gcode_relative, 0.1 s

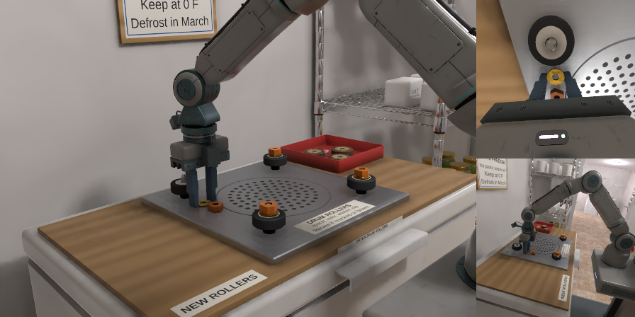R 605 132 40, 1 0 -100, 0 -100 0, 32. Camera -137 674 381, 73 -63 -27, -66 -75 -4

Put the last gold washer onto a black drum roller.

G91 G1 X0.9 Y-0.3 Z9.2 A0.0 B0.0 C0.0 S0.1
